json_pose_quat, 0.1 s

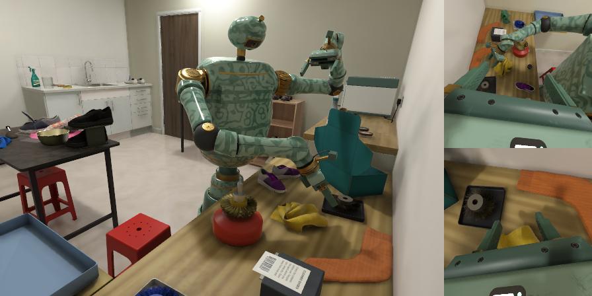R 571 46 111, 40 50 -77, 79 -62 0, 67. L 313 201 505, 30 -74 -60, -95 -32 -8, 110. Base. Camera 1029 -669 527, -81 49 -32, 51 86 3
{"right": {"position": [0.571, 0.046, 0.111], "rotation": [0.146, -0.846, -0.412, -0.305], "gripper": 0.067}, "left": {"position": [0.313, 0.201, 0.505], "rotation": [0.231, 0.716, -0.537, 0.382], "gripper": 0.110}, "base": [0.000, 0.000, 0.000]}

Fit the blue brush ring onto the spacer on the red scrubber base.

{"right": {"position": [0.582, -0.008, 0.116], "rotation": [0.132, -0.863, -0.375, -0.311]}, "left": {"rotation": [0.230, 0.716, -0.537, 0.382]}}
